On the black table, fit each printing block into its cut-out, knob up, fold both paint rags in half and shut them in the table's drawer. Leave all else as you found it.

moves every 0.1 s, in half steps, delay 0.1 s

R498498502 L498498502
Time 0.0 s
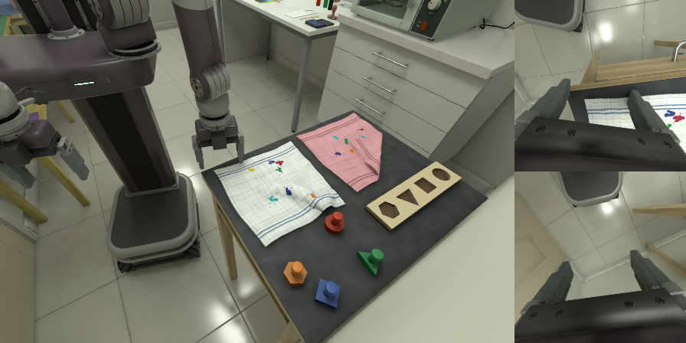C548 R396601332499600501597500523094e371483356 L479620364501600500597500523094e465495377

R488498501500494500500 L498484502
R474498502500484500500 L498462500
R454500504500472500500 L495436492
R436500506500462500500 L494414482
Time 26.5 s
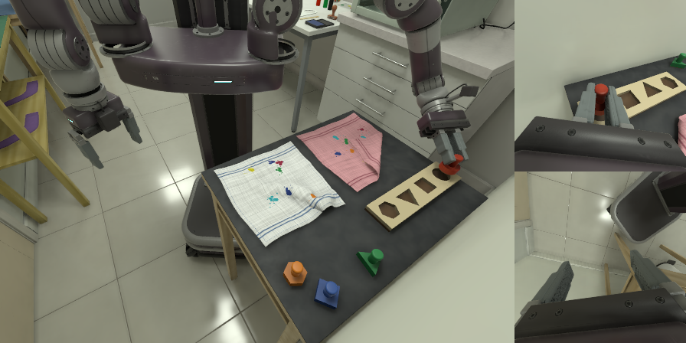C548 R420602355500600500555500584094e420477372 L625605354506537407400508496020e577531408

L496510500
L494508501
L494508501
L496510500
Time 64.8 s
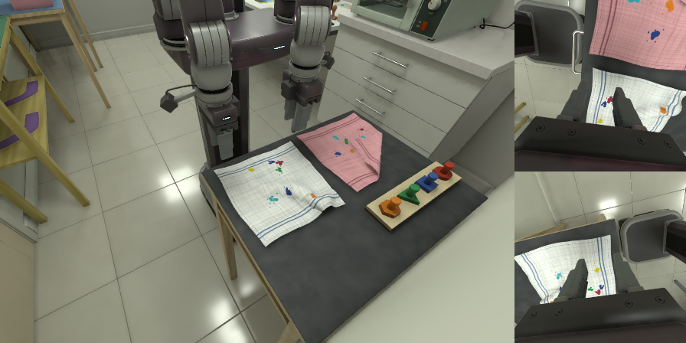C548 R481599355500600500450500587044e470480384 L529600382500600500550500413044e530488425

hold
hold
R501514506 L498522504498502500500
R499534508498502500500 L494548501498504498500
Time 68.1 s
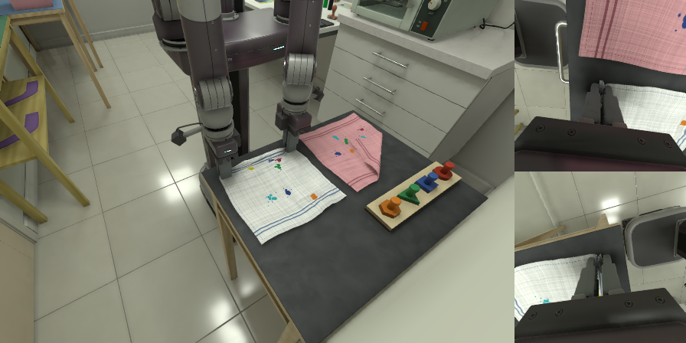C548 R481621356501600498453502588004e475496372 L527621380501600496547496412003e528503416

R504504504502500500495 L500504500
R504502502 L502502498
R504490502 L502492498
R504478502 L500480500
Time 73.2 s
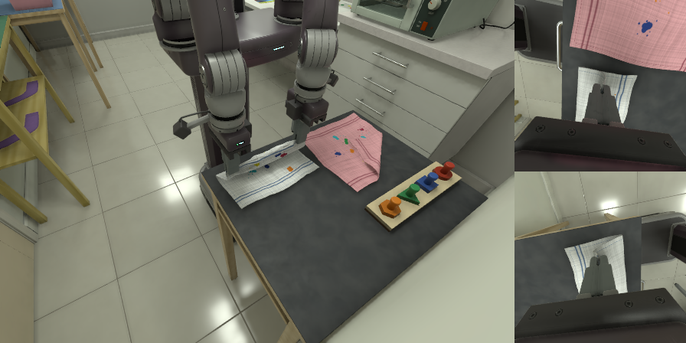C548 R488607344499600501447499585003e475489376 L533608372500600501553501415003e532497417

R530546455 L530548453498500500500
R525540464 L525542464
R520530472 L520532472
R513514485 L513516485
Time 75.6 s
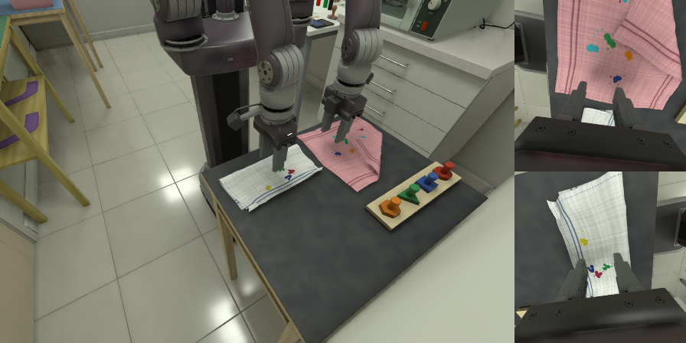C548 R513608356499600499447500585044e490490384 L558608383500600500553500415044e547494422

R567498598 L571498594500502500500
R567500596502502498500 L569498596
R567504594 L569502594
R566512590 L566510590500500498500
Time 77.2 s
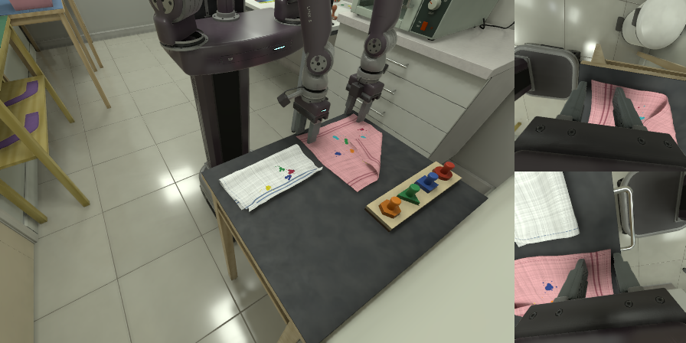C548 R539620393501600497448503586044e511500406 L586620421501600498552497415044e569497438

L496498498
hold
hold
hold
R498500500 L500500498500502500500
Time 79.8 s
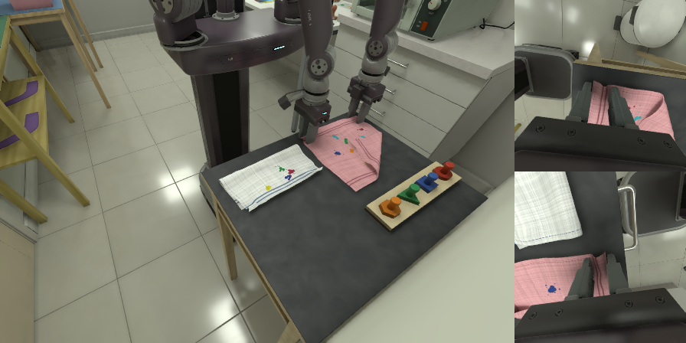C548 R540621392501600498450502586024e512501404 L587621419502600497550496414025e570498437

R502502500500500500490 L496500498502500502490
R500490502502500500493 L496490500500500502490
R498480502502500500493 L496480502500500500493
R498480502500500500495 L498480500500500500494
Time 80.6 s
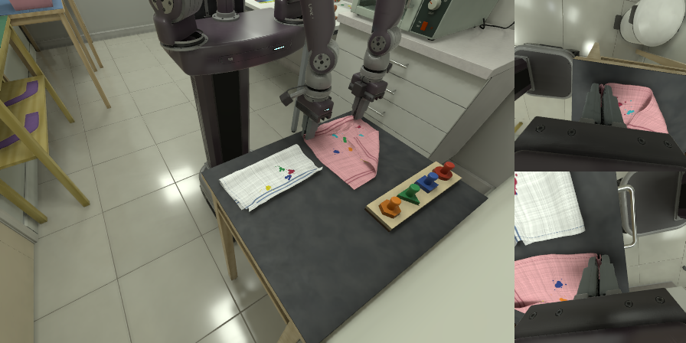C548 R541619392500600498450502586008e511499405 L587618418501600497550497414008e569495438

R512454477500498500500 L510454481502500500500
R519428464 L517428468502498502500
R524412458502498500500 L522412460502498502500
R528402453502498500500 L524404456502498502500
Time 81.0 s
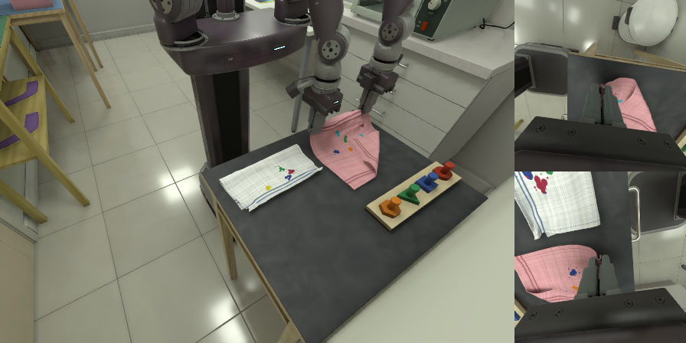C548 R544608386501600499449501586008e508494404 L590607413501600498551498414008e567490439

R530402451 L526402453502498502500
R531402447498498498500 L528400451500496500500
R531402445495498494500 L530400449498498496500
R533404443491498487500 L533404445493500495500
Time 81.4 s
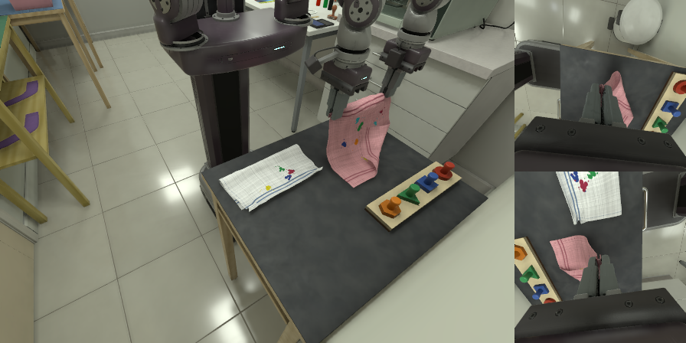C548 R551587376502600499447502585008e503486402 L596587404500600499553499415008e563482441

R537404440486500481500 L535406441487500491500
R537406438486500477500 L534408437485500489500
R537408440486500477500 L535410439487500489500
R528426451488500483500 L528430451491500493500
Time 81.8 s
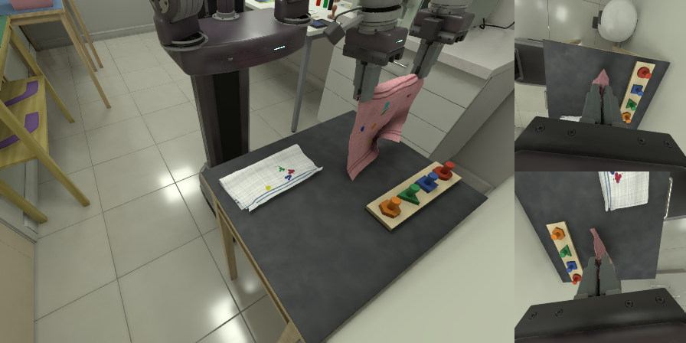C548 R559568363515598491448516584008e497480401 L603568391507599491552489416008e560477443

R515456471 L516458472
R495512509505500508500 L491514511507500505500
R472560545514500521500 L470560549515500513500
R456578570514500521500 L456576572513500511500
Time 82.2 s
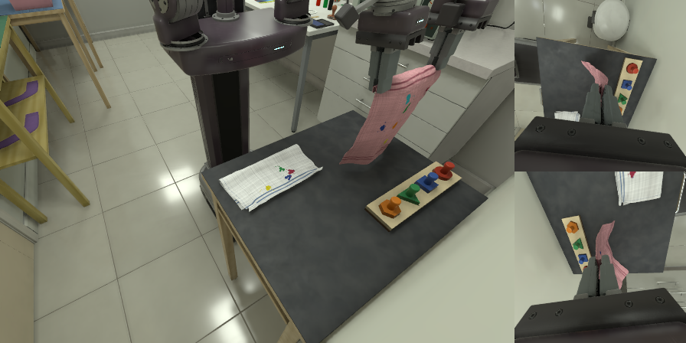C548 R560564360516598490448517584008e496479400 L605564389506599492553490415008e561477442

R449570581509500513500 L451566581509500505500
R443562585505500510500 L445556585504500502500
R441558586505500508500 L443554585504500502500
R443558585505500506500 L445556585
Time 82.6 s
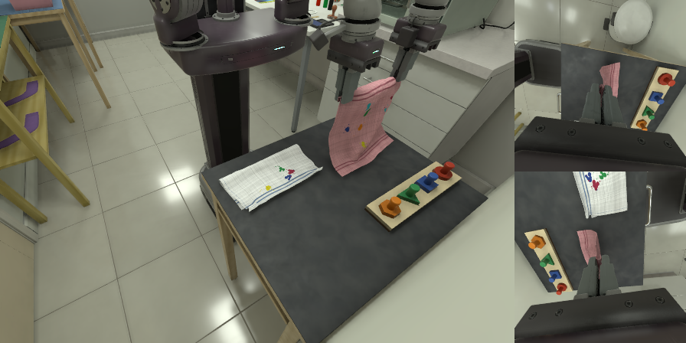C548 R550579377506600496447507585008e497480404 L595578405502600497553496415008e559476446

R445558585505500506500 L447556583504500504500
R447554583505500506500 L449552581
R449550579505500506500 L451548577502500502500
R457540562504500504500 L459538562502500502500
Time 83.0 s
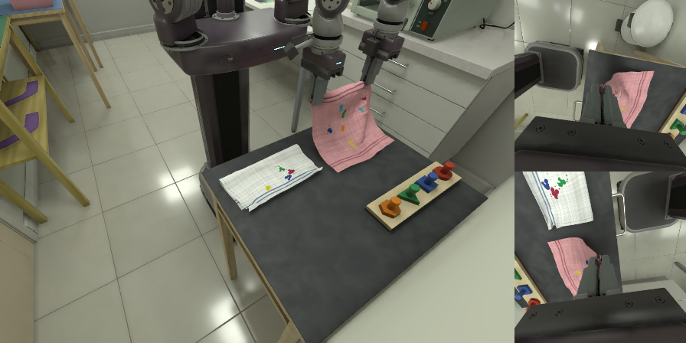C548 R539591394502600498447503585008e497479410 L584590422500600499553499415008e556476451

R468530545 L470526545
R484514524502500502500 L484514524
hold
hold
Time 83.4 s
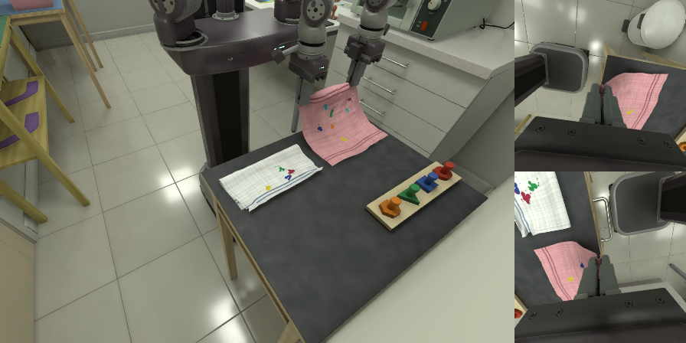C548 R534596402500600500447500585008e498480414 L579596430500600500553500415008e556477453

hold
hold
hold
R509506485 L509506485
R521516466 L521516466
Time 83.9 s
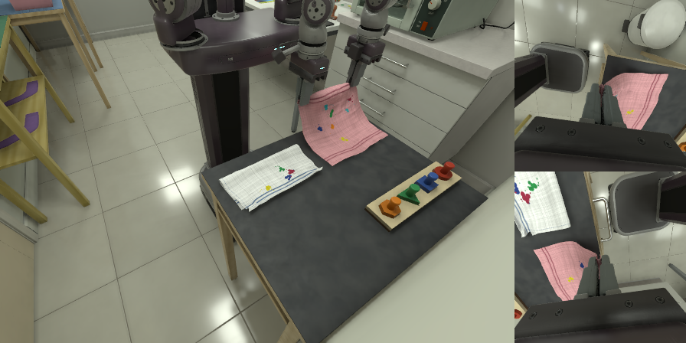C548 R534596402500600500447500585008e498480414 L579596430499600500553500415008e556477453

R535526445 L535526445
R546532430 L546532430
R551538423 L549538421
R549540423 L547542423
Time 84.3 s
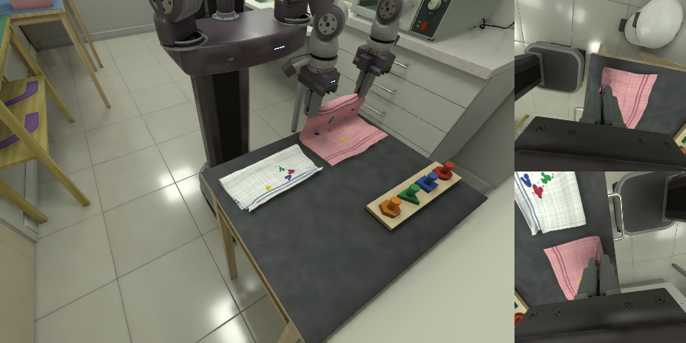C548 R541601392499600501447499585008e504487407 L586601420499600501553501415008e562483445

R544542432 L542542432
R537542440 L537542440
R531546447 L531546447
R528546453 L528548453
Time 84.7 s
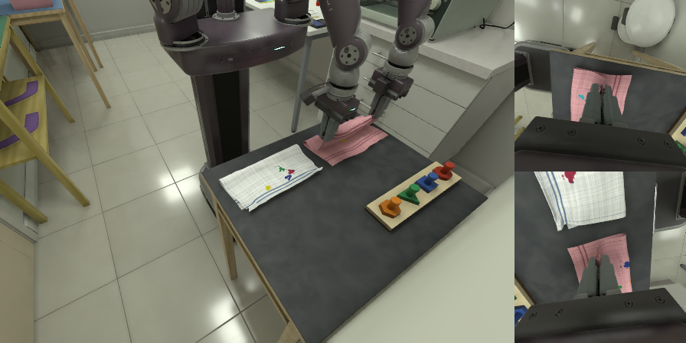C548 R551610377499600501447499585008e511500398 L596610406499600501553501415008e570495434

R525542462 L523540462
R517532470 L515530471
R509516483 L509516483
hold
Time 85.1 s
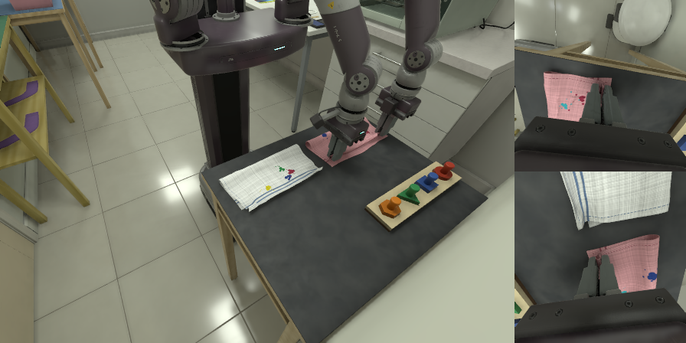C548 R556619369499600501447499585008e515511393 L601619397499600500553501415008e574505428

hold
hold
hold
hold
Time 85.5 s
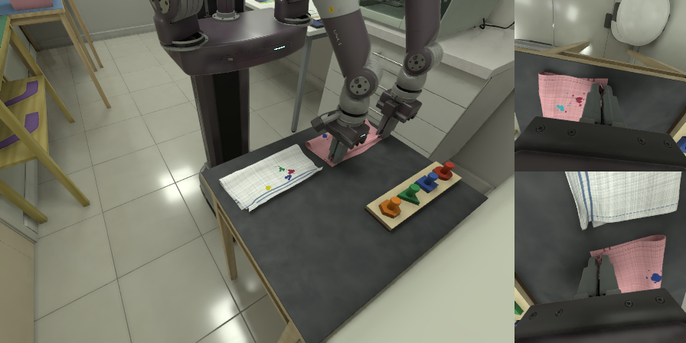C548 R557620368500600500447500585008e515511392 L601620396499600500553500415008e574506428

R498498500500500500524 L498498500500500500524
hold
hold
hold
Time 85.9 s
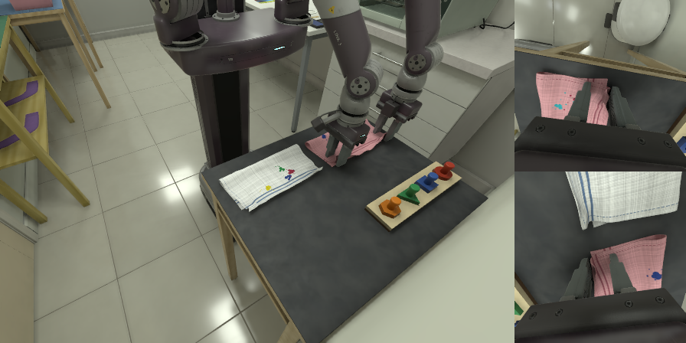C548 R557620368500600500447500585032e515512392 L601620396499600500553500415032e574506427

R498488502 L498488500
R498466500 L498470500
R484452505 L496452502
R461450512 L496436502
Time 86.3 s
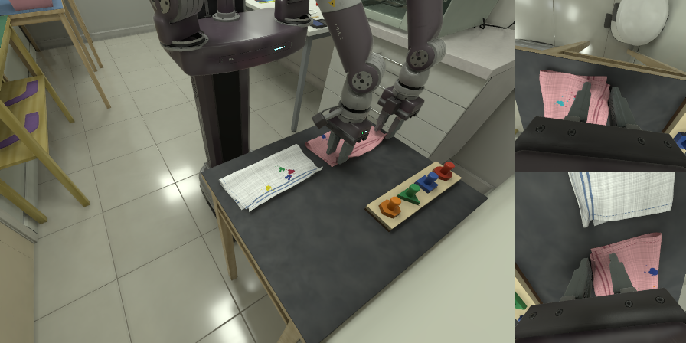C548 R557615368500600500447500585032e514509393 L601616396499600500553500415032e574504428

R436468520 L496436500
R418490525 L498446500
R420506525 L498466500
R436510520 L500484500
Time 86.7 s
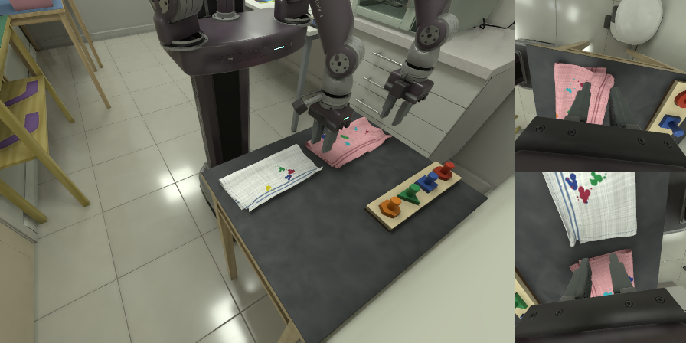C548 R543611373500600500447500585032e508499395 L601604397500600500553500415032e571496432

R459506514
R481502508
hold
hold
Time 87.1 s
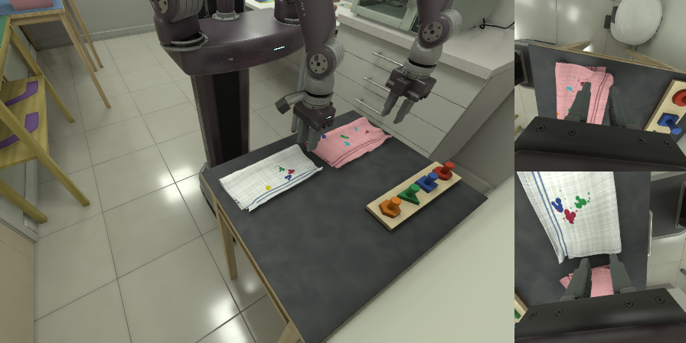C548 R536612375500600500447500585032e504496395 L601604396499600500553500415032e571495432

hold
hold
hold
L496498502
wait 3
B496500500
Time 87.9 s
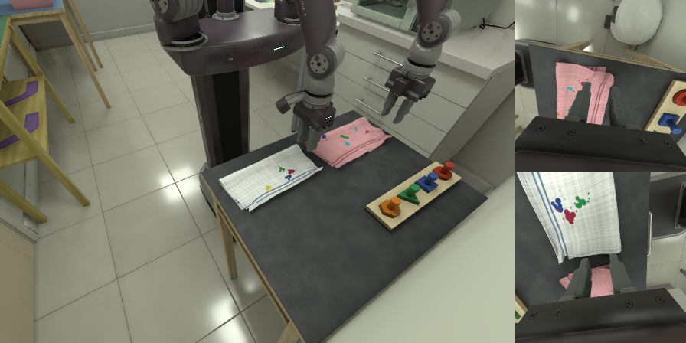C548 R536612375500600500447500585032e505496395 L601604397499600500553500415032e570495432

B485499500
B470499500
B456498500
B445498500
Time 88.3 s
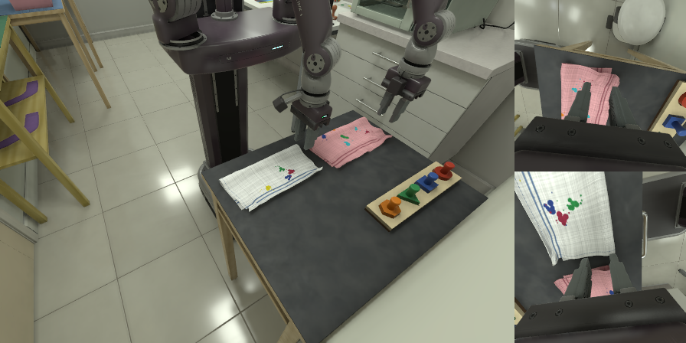C548 R534613379500600501447499585032e501495400 L598604400499600500553501415032e567494437

B441497501
B443498501
B450498500
B461498500
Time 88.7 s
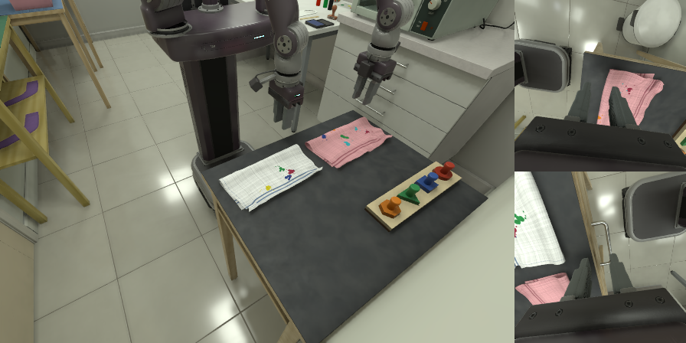C548 R519612400500600500447500585032e488496419 L584603422500600500553500415032e554495456

B477499500
hold
hold
hold
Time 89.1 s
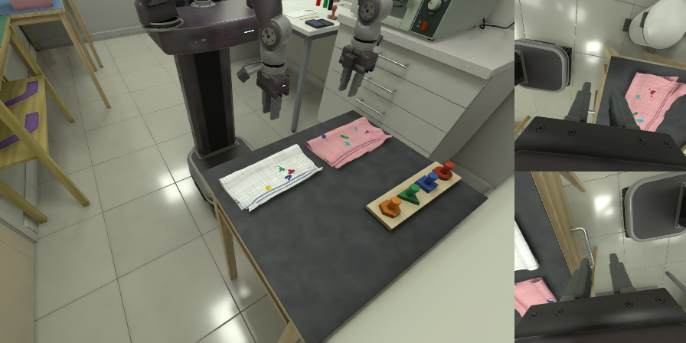C548 R513612409500600500447500585032e482496429 L578603431500600499553500415032e548495465

hold
hold
hold
hold
